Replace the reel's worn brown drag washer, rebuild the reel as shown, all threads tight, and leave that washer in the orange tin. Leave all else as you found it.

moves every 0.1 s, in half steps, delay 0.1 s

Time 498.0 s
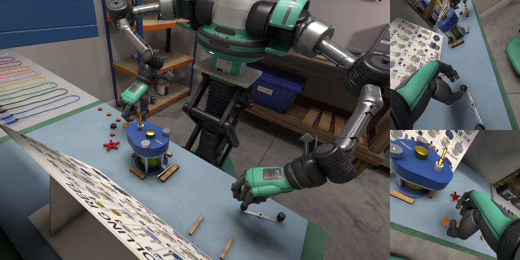C537 R456614402506600495440500420018t517523606i517570608m506544574r490540566l478539560e421543491 L547612327497600501597503478031t515476624i524430626m506430625r490460566l478461559e621540379

R498542505
R498530505500496500500
R500518504500496500500
R500506500
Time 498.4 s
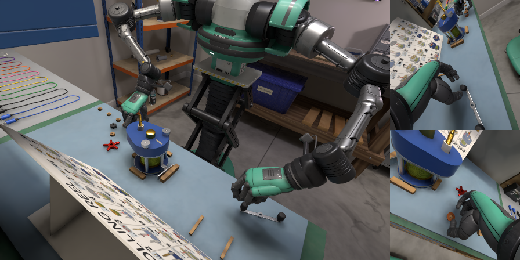C537 R456624403507600495444500417018t517523606i517570608m506544574r490540566l478539560e421546493 L547612327497600501597503478031t515476624i524430626m506430625r490460566l478461559e621540379

hold
hold
R500508500498502501500
R500516500
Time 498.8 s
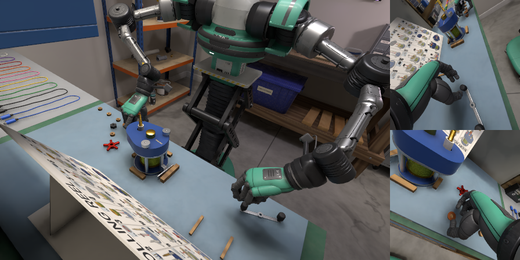C537 R456625403507600495445500417018t517523606i517570608m506544574r490540566l478539560e422547493 L547612327497600501597503478031t515476624i524430626m506430625r490460566l478461559e621540379

R500518500498500501500
R500516500496500501500
R500510500
Rt500503500i500497500
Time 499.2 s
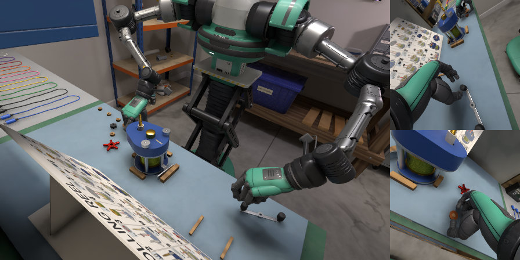C537 R456628403506600493444498417018t517523606i517570608m506544574r490540566l478539560e422549493 L547612327497600501597503478031t515476624i524430626m506430625r490460566l478461559e621540379

Rt501508500i501492500
Rt500504500i500499500
Ri500499499m500500498r500500498l501500498
Rt501500500i500496500m500501500r500500499l501500500
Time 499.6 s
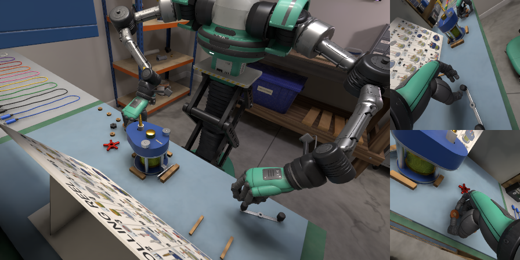C537 R456629403506600493444497417011t517529606i517565608m506544574r490540566l478539560e422549493 L547612327497600501597503478031t515476624i524430626m506430625r490460566l478461559e621540379

Rt501501500i501495500m500500501
Rt500503500i500496500m500500501r500500501l500500501
Rt500501500i500499500
Rt500501499i500499499m500500498r500500498l500500498
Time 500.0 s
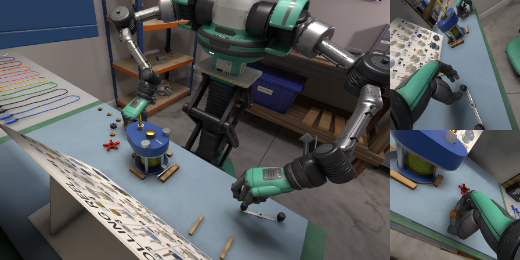C537 R456628403506600493444497417010t518529607i518563608m506544574r490540566l479539560e422549493 L547612327497600501597503478031t515476624i524430626m506430625r490460566l478461559e621540379

Rm500500497r500500497
Rt500502499i500498499m500500497r500500497l500500497
R500498500m500500497r500501498
hold
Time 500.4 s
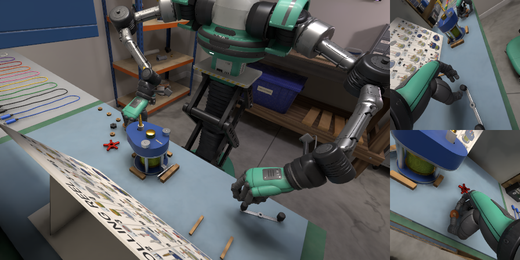C537 R456628403506600493444497417009t518529606i518563607m506544571r490540563l479539557e422549493 L547612327497600501597503478031t515476624i524430626m506430625r490460566l478461559e621540379

hold
R500498500
R500496500
hold
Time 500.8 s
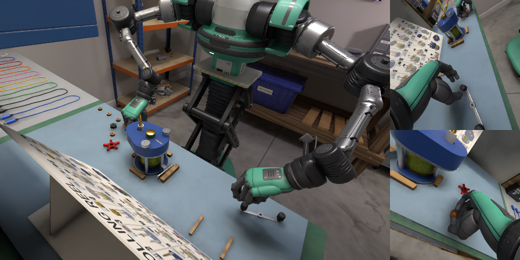C537 R456628403506600493444497417009t518530606i518564608m506544570r490541562l479539556e422549493 L547612327497600501597503478031t515476624i524430626m506430625r490460566l478461559e621540379

R500496500
R500494500
R500490500
R501488502
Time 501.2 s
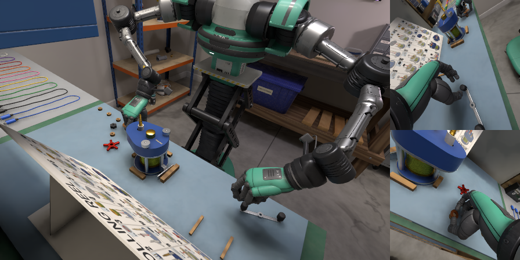C537 R455627403506600493444497417009t518530606i518563608m506544570r490541562l479539556e422548493 L547612327497600501597503478031t515476624i524430626m506430625r490460566l478461559e621540379

hold
hold
hold
R500486500
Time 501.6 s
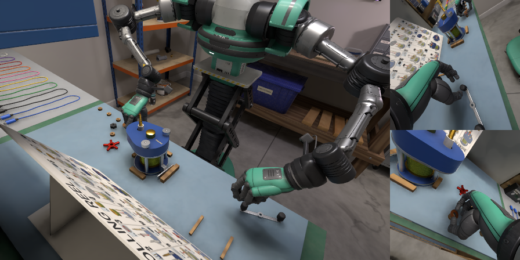C537 R456626403506600493444497417009t518530606i518563608m506544570r490541562l479539556e422548494 L547612327497600501597503478031t515476624i524430626m506430625r490460566l478461559e621540379

R500468500e496480500
R499450498
R500436496502500499500
R500420496
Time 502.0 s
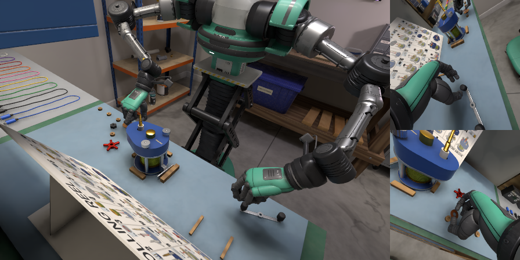C537 R455618403506600492444497417009t518530606i518563608m506544570r490541562l479539556e421545494 L547612327497600501597503478031t515476624i524430626m506430625r490460566l478461559e621540379

R502404493501500497500
R502398493e491456504
R501398491
R502404484501498497500
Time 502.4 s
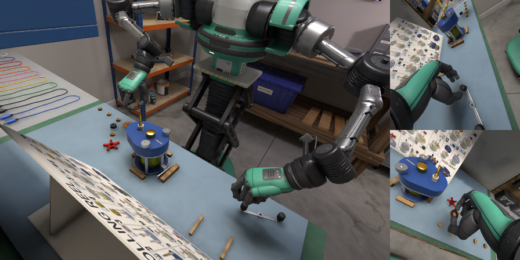C537 R456598401507599493444498417009t518530606i518563608m506544569r490541562l479539556e419537496 L547612327497600501597503478031t515476624i524430626m506430625r490460566l478461559e621540379

R504416473
R507440448501500497500
R511466425e510484427
R513492413501500497500
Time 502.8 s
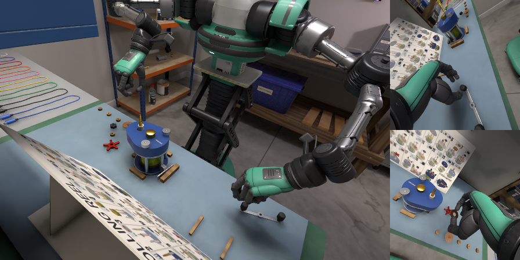C537 R457583393509599494444500417009t518530606i518563608m506544569r490541562l479539556e419531491 L547612327497600501597503478031t515476624i524430626m506430625r490460566l478461559e621540379

R513506418
R511516440
R507518463
R502514484
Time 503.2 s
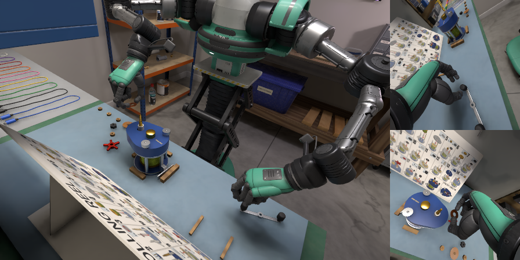C537 R459584378510599495445501417009t518530606i518563608m506544569r490541562l479539556e423531475 L547612327497600501597503478031t515476624i524430626m506430625r490460566l478461559e621540379

hold
hold
hold
R514502492
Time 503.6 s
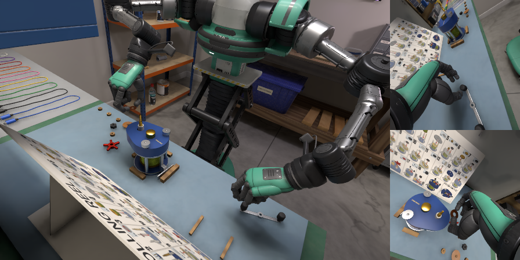C537 R459585376510599494444500417009t518530606i518563608m506544569r490541562l479539556e424532473 L547612327497600501597503478031t515476624i524430626m506430625r490460566l478461559e621540379

R528502485
R532502483
R527502487
R514502492
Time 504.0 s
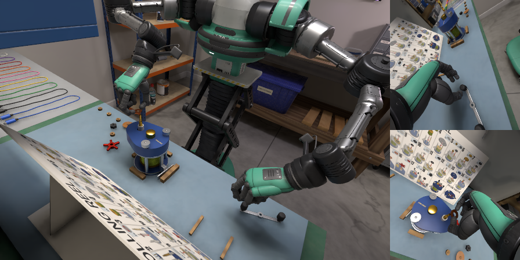C537 R465586373510599494444500417009t518530606i518563608m506544569r490541562l479539556e426533469 L547612327497600501597503478031t515476624i524430626m506430625r490460566l478461559e621540379

R504502499
R500514500
R500528500
R500532500
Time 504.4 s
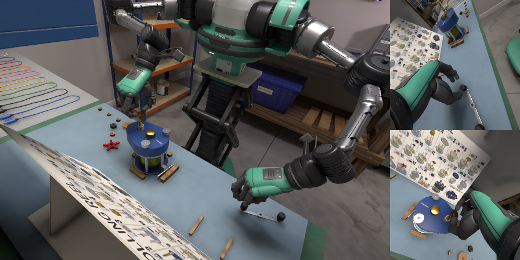C537 R466588373510599494444500417009t518530606i518563608m506544569r490541562l479539556e427534467 L547612327497600501597503478031t515476624i524430626m506430625r490460566l478461559e621540379

R500528500e502506499
R500518500
R500508500
hold
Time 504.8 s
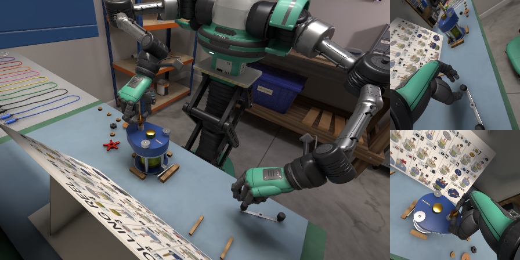C537 R466593373510599494444500417009t518530606i518563608m506544569r490541562l479539556e427536467 L547612327497600501597503478031t515476624i524430626m506430625r490460566l478461559e621540379

R503500501
R501502502
hold
hold
